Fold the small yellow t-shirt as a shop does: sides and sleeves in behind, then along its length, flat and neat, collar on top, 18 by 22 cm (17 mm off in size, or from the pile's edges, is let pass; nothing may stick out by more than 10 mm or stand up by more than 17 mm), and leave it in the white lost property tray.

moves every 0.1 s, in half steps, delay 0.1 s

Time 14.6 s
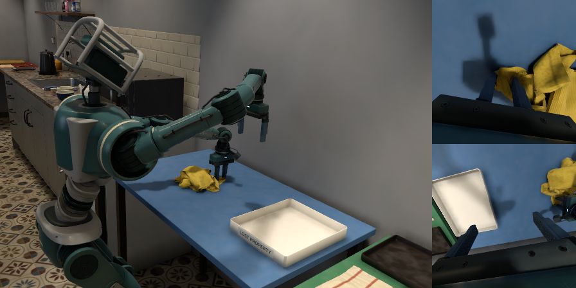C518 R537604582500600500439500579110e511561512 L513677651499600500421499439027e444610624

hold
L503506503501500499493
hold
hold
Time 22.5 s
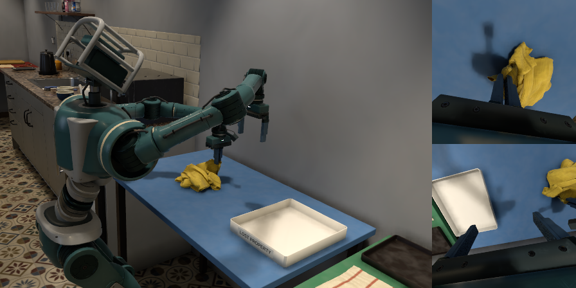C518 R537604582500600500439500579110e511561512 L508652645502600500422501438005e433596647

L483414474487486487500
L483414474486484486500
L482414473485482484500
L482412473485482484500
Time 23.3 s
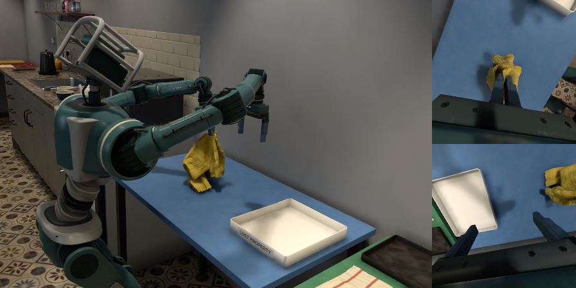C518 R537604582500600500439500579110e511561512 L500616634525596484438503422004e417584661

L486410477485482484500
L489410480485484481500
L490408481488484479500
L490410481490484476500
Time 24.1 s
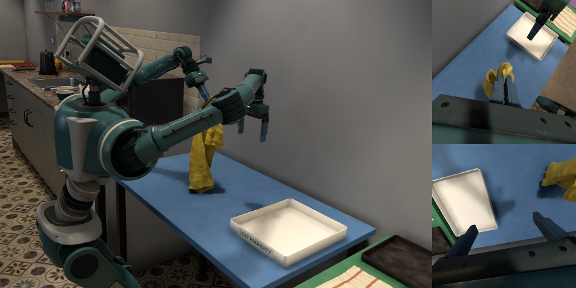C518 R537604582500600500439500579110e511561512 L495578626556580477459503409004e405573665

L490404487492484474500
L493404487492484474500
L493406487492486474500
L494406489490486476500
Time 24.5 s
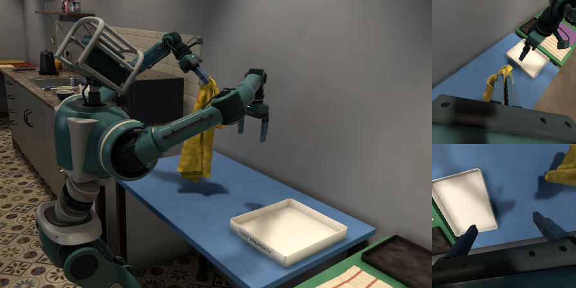C518 R537604582500600500439500579110e511561512 L493558623572567480470504405004e400566664

L493404490490484476500
L494404489492484474500
L494404489493484476500
L496414493493486479500
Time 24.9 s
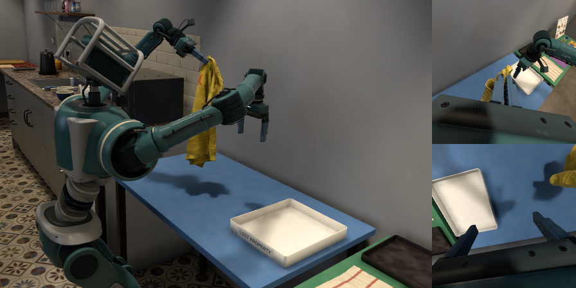C518 R537604582500600500439500579110e511561512 L492538620584552485481502402004e398559661

L496434496495488483500
L499460499496492490500
L500482500497498494500
hold
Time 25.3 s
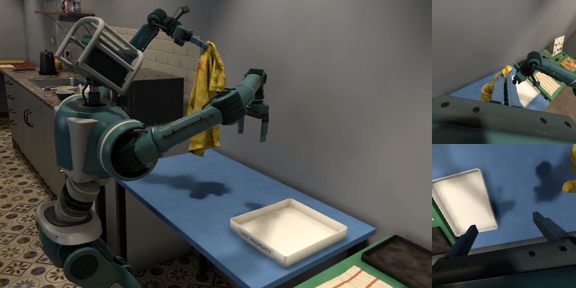C518 R537604582500600500439500579110e511561512 L491526619590543489488500401004e397554658

hold
hold
hold
hold
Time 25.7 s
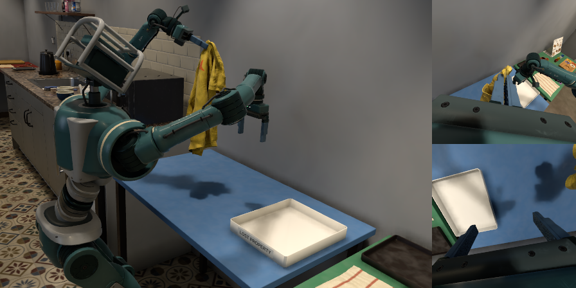C518 R537604582500600500439500579110e511561512 L491526619590542488487500401004e397554659

hold
hold
hold
hold
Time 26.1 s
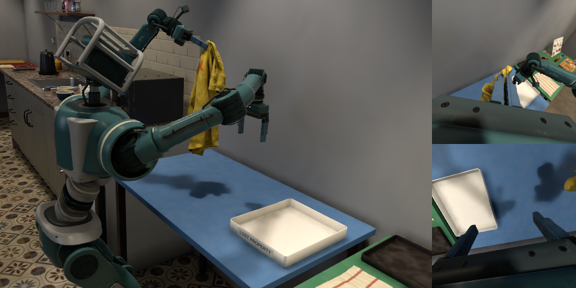C518 R537604582500600500439500579110e511561512 L491526619590542489487500401004e397554659

hold
hold
L500500500500498500500
hold
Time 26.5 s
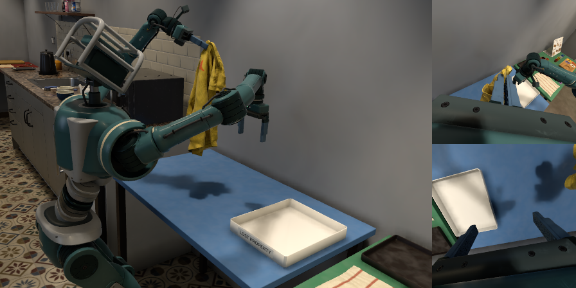C518 R537604582500600500439500579110e511561512 L491526620590542489487500401004e397554659

hold
hold
hold
hold
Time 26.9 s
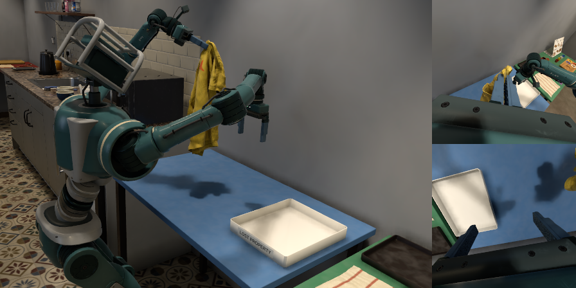C518 R537604582500600500439500579110e511561512 L491526620590542489488500401004e397554658

hold
hold
hold
hold
hold
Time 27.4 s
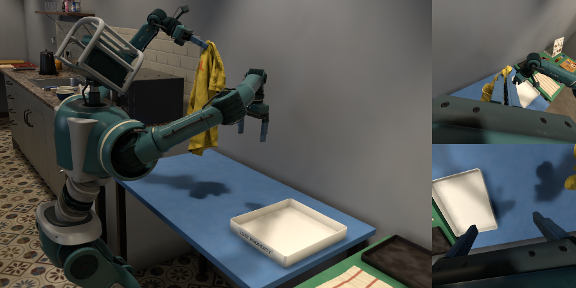C518 R537604582500600500439500579110e511561512 L491526619590542489488500401004e397554658

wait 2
R494500500503504506500
R490500498504510513500
R484500498504516518500
R480502497505520523496
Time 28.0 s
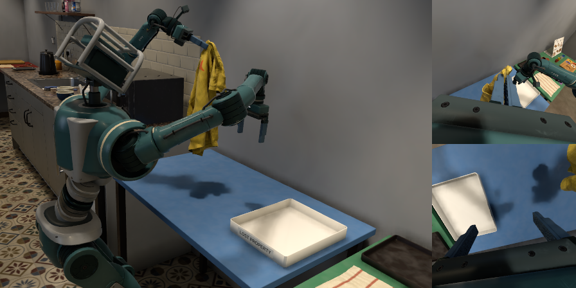C518 R535604582494600502443495582110e511562512 L491526619590542489488500401004e397554658

R479502498507520527500
R480500497507522527500
R479500498507522527500
R477500500507520527496
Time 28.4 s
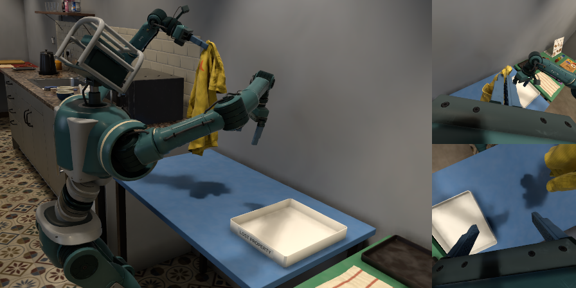C518 R531604581477597509459482589106e513565510 L491526619590542489488500401004e397554658

R479500498507520527500
R480498500508522526500
R479498498508522526500
R479498498507522527497
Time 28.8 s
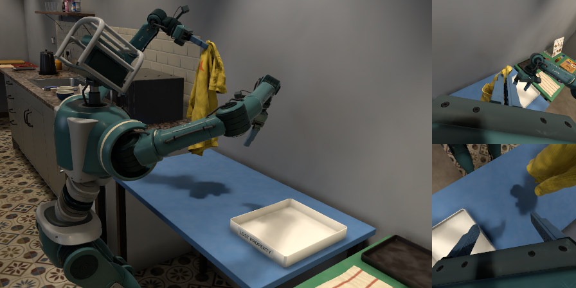C518 R527604581461590519477471593102e514568506 L491526620590542489488500401004e397554658

R480498500507520527500
R480498500507520527500
R480498500507522527500
R482496498505522526497e500512469
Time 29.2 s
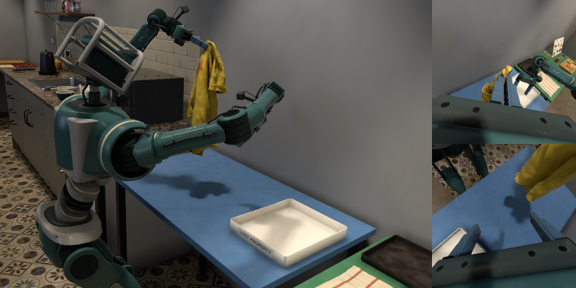C518 R523604581448580530498464593099e515572500 L491526620590542489488500401004e397554658

R483496500507520524500e498512466
R482498501508520526500
R483498500507522527500
R483496500507522527496
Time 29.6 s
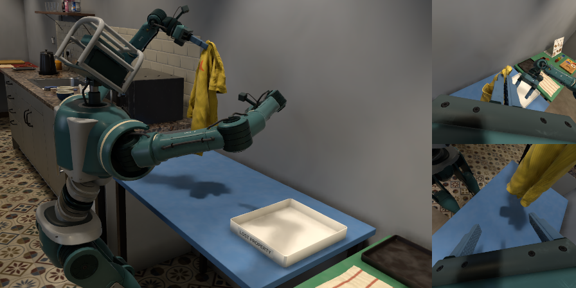C518 R519603581440568542519461590096e516575494 L491526620590542489488500401004e397554658

R483496500507520527500
R483496500507520527500
R483496500508522526500
R484496501508522526497
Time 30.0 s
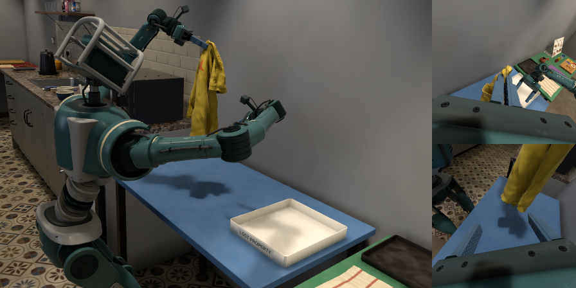C518 R515602581436554554540463584092e515580487 L491526620590542489488500401004e397554658

R486496500507522527500
R486496500507520527500
R486496500508520526500
R484496498508520526497
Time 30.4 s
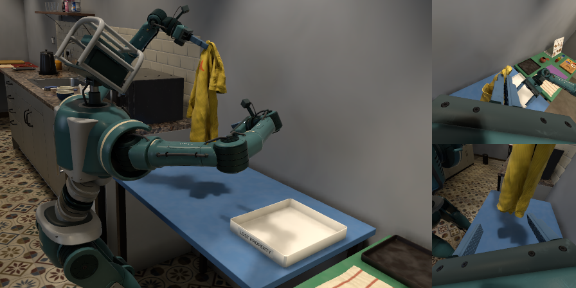C518 R512601581437539567559468574089e513585479 L491526620590542489488500401004e397554658

R486496500507522527500
R487496498507522527500
R487496498507522527500
R487496498507520527496
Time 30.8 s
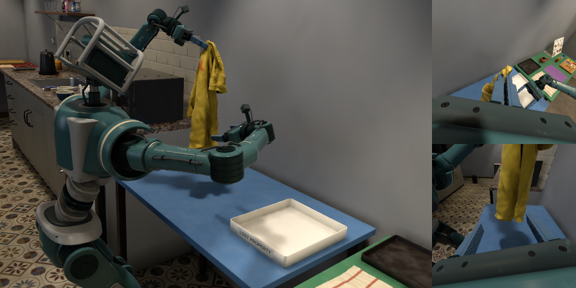C518 R509601581442523578575477562086e510589471 L491526620590542489488500401004e397554658

R489496500508520526500
R490496498508522526500
R489496497505522526500
R489498497505520526500
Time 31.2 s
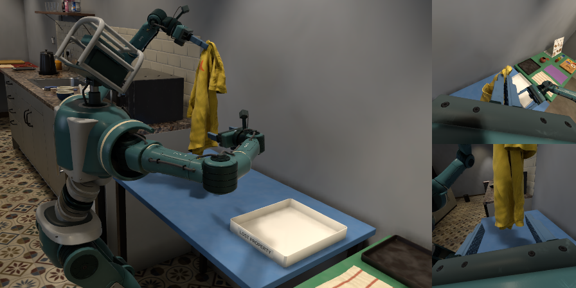C518 R507600581452509587587489549082e506593464 L491526620590542489488500401004e397554658

R492498500505516520500
R494500500504512513497
R497498500501506507497
R499500499500502503497
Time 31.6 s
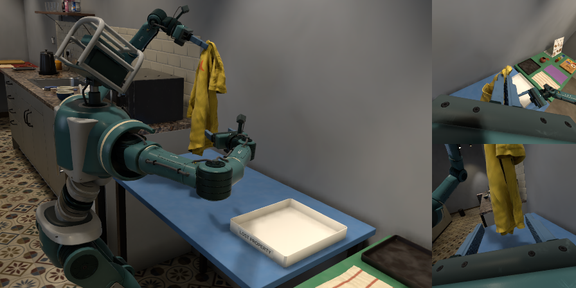C518 R505600581461501592592499539079e502595459 L491526620590542489488500401004e397554658

hold
hold
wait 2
R500520503
R500542506501502501497
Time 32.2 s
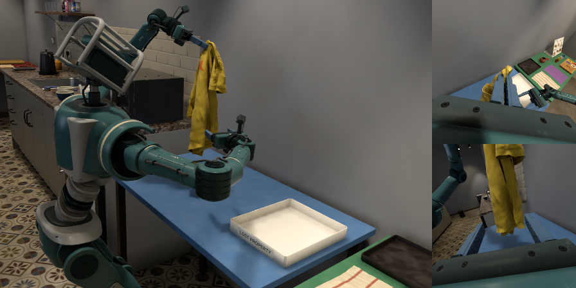C518 R505600581461501592592500539079e502595459 L491526619590542489488500401004e397554658

R498564513501506501500
R494574517500508500500e511510511
R491576523500508500500e514512517
R488572525500508500495e517516523
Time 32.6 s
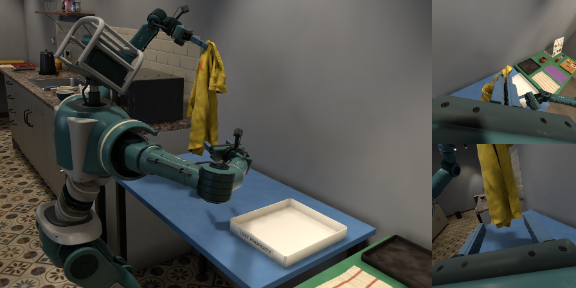C518 R505613583465500594594500535076e503597460 L491526619590542489488500401004e397554658

R485568531500508500500 L500500500
R483562534500508500497
R483556537500510500500
R480552539499510499494
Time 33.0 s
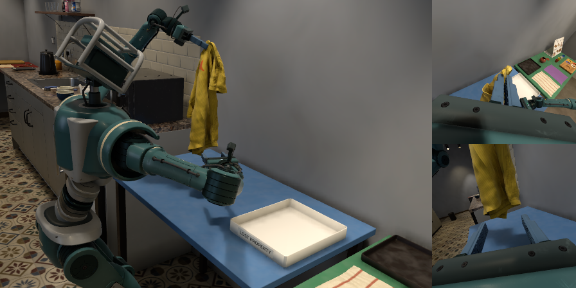C518 R501627590471500596596501529068e507602466 L491526619590542489488500401004e397554658

R475546546499508499500
R471538551500508500500
R474530545
R480520534500504500500
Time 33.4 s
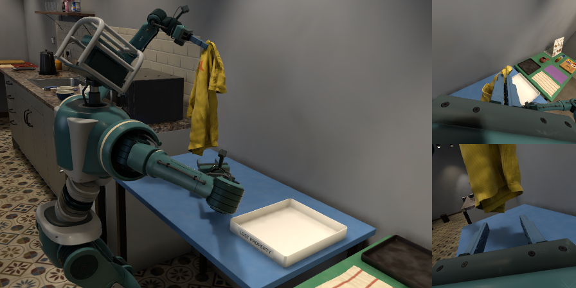C518 R496637600476500597597501524062e510612473 L491526619590542489488500401004e397554658

R490508518
R497502506500502500497
R500498500501500499497
hold
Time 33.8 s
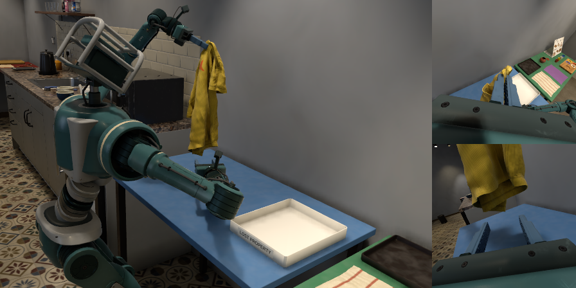C518 R494638603478500597597500522059e510617477 L491526619590542489488500401004e397554658

R500500500500500500500
hold
hold
R494506511503506500500e486542503
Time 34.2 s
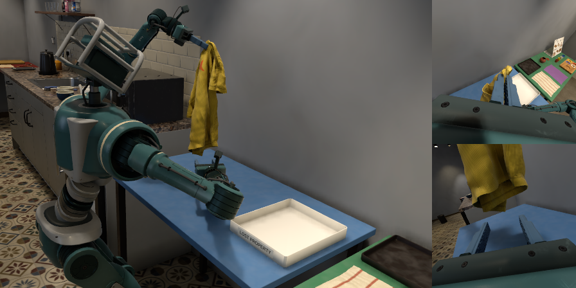C518 R494638603478500597597500522059e510618477 L491526619590542489488500401004e397554658

R488512525508512500500e472584508
R485516537514518500500e450622518
R487514544518520502500e427640529
R489512549520524503500
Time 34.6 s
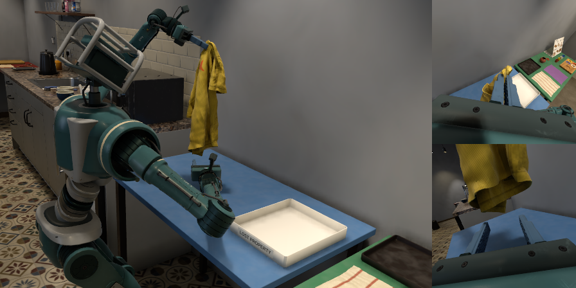C518 R491641609486493599599499514059e505632479 L491526619590542489488500401004e397554658

R497508551518526502500
R504500555516522502500
R508494560513518502497
R506482547511512500497
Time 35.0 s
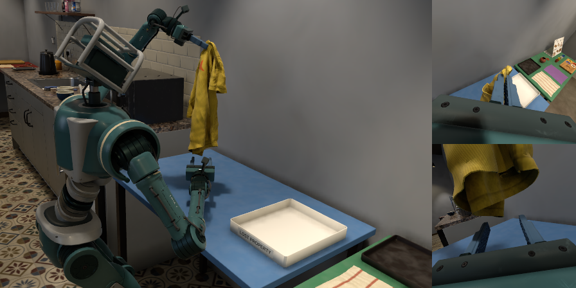C518 R491642620502481598600500498059e487658489 L491526619590542489488500401004e397554658

R504474527508508500497
R503466509
R499468501
R499478499
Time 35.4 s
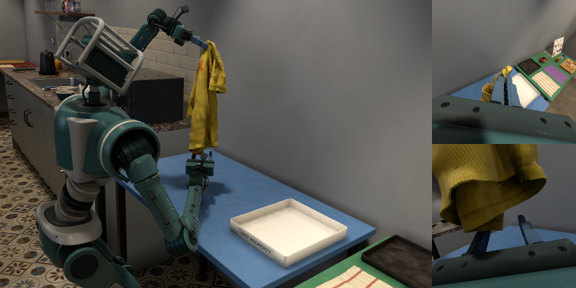C518 R491636625507476597600500493055e480664498 L491526619590542489488500401004e397554658

hold
R500498500
hold
hold
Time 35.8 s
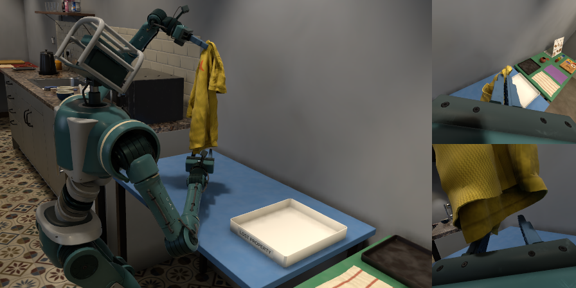C518 R491634625507476597600500493055e480664499 L491526619590542489488500401004e397554658

hold
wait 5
R500500500500500500487
R496500501
R492500500500500500477
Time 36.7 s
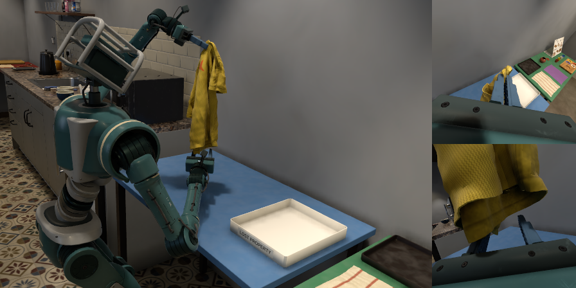C518 R491634625507476597600500493050e481664499 L491526619590542489488500401004e397554658

R489500500
R489498500500500500481
R490498501
R490500501500500500491
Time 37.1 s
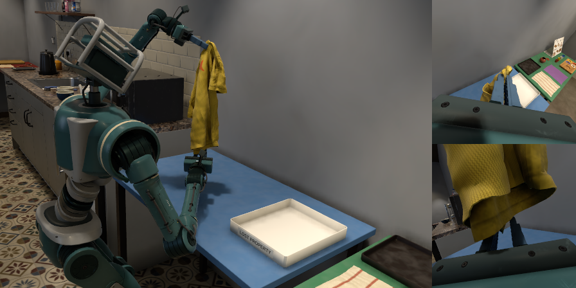C518 R489634625507476597600500493019e479665499 L491526619590542489488500401004e397554658

R490500501500500500493
R489500500500500500495
hold
R497500500
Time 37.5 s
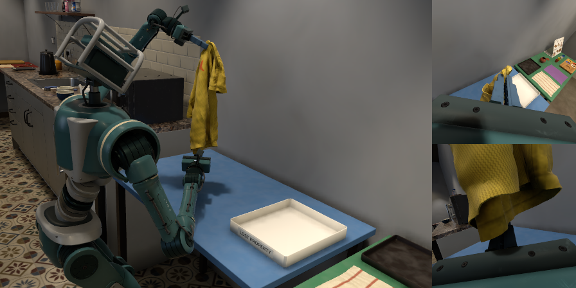C518 R487634625507476597600500493003e477666500 L491526619590542489488500401004e397554658

hold
hold
hold
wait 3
R503492486494500500500 L494502506
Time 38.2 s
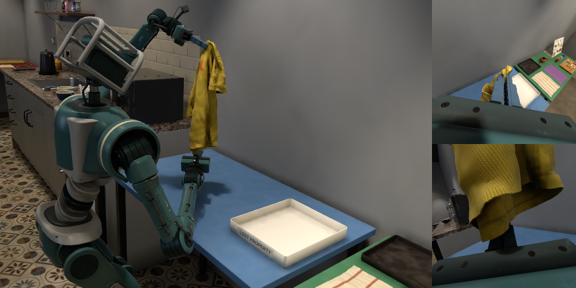C518 R487634625507476597600500493003e477666500 L491526619590542489488500401004e397554658

R509482469489498500500e530478468 L490506513
R515472452482496501500e557458450 L486512520
R519466445479496501500e577436439 L481516524
R521460444476496501500e587414438 L478518527
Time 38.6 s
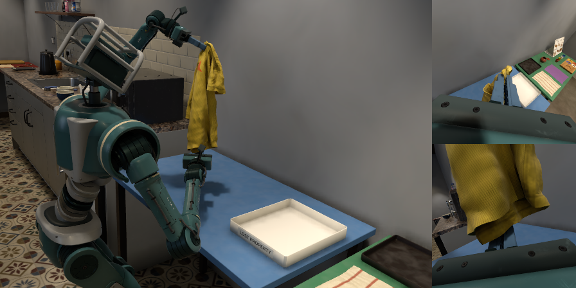C518 R489630618505485599600500495003e482662494 L489528622590542489488500401004e395556660

R522456448476498501500e588396442 L477518528
R525450454479498501500e577392450 L474520531
R527450459482500501500e559400457 L474524534
R529446461484500501500e543404461 L471526536
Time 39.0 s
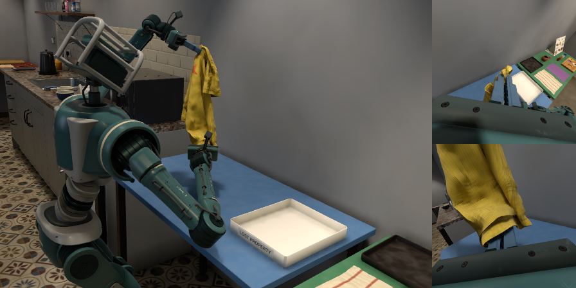C518 R494620608504501600600500496003e500642482 L484532628590542489488500401004e390560665

R529442461484500501500e534402461 L470526541
R530436459484500501500 L467528543
R530434462484502501500 L464530543
R529434464486502500500 L466532542
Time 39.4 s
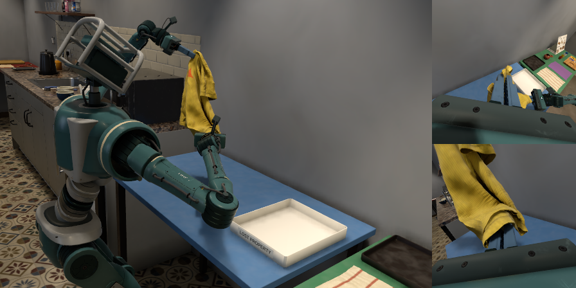C518 R501608599505513599600500495003e507622473 L478537637590542489488500401004e382566669

R529432466486502500500 L467532543500500503500
R526432469484502501500 L468534539
R520430472484502501500 L471536536
R514430478486500500500 L476538532
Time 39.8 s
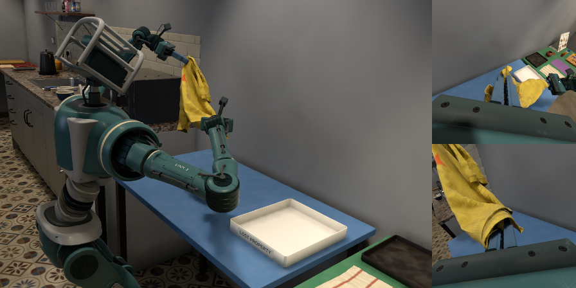C518 R507593592506523597600500494003e508607468 L471544645590542489488500401004e373574673

R513428482486500500500e518484530 L478542527
R509430489487502501500e522480540 L484542518
R504432493487502501500e525476548 L490542513500502500500
R500430497489502503500e525466551 L491546508500504503500
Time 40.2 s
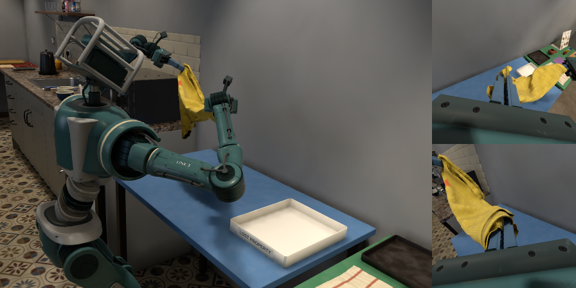C518 R509578589507533594600500493003e511602473 L467553650590542489488500401004e365580674

R497428503490502501500 L494550506501504504500
R496430507492504500500 L494554503501504504500
R493428510492504500500 L493558501501504504500
R491428514493504501500 L490560501499504504500
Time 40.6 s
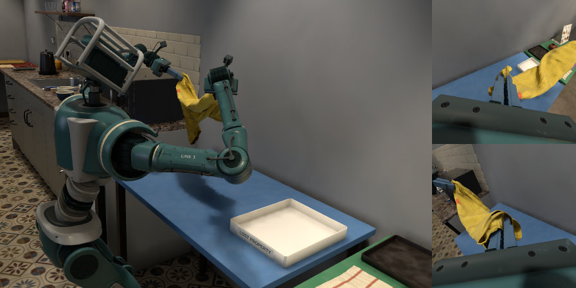C518 R508564590508540591600500491003e516594484 L466563652589545487485501401004e361585674

R487426518493502501500 L492564500499504504500
R484426521493502501500 L493568498500504506500
R481426524492502500500 L493568498501504504500
R477426528492504500500 L492572497501504504500
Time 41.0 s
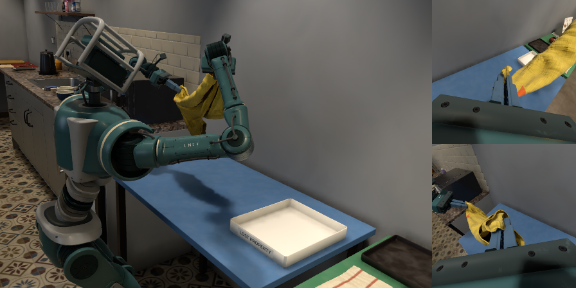C518 R505548593509545589599500490003e518583497 L464577652587547484482500402004e355590674

R474428531494504500500 L492570497501504504500
R478440527494502500500 L494558497501504504500
R486458520 L497542497
R493478510 L500522497
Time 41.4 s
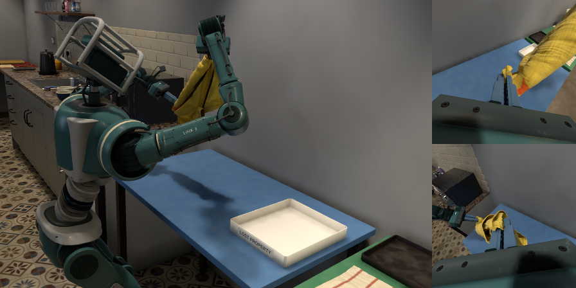C518 R501535599510550586599500488003e515569510 L463590651585549483480500402004e349595673

R497492503500502500500 L499508499
hold
hold
hold
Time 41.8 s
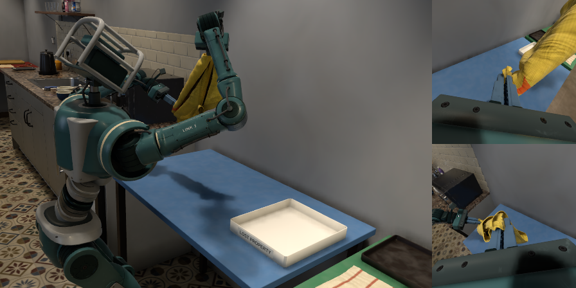C518 R500533600511550586599500487003e513566513 L463592651585550482480500402004e348595672

hold
hold
hold
hold
